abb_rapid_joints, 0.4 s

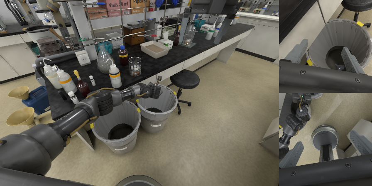R joints 144 -5 -142 59 -85 72 130, 553 -135 1200, 0 0 -100, 0 -100 0, 110. L joints 64 0 -82 56 -17 -54 65, 765 -16 764, 82 -4 -58, -32 -86 -40, 80. Torso joints 634. Camera 131 12 1332, 70 10 -71, 15 -99 0
T_ROB_R: MoveAbsJ [144.1,-5.4,-142.0,59.4,-84.7,72.5,130.2], vmax, fine, tool0;
T_ROB_R: g_MoveTo 110.0;
T_ROB_L: MoveAbsJ [64.4,0.1,-81.8,56.2,-16.9,-54.1,64.9], vmax, fine, tool0;
T_ROB_L: g_MoveTo 79.6;
Set_torso [633.6];

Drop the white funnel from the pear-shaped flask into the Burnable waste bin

T_ROB_R: MoveAbsJ [144.1,-5.4,-141.9,59.5,-84.7,72.3,130.3], vmax, fine, tool0;
T_ROB_L: MoveAbsJ [63.2,6.3,-74.1,73.2,-25.7,-65.2,66.9], vmax, fine, tool0;
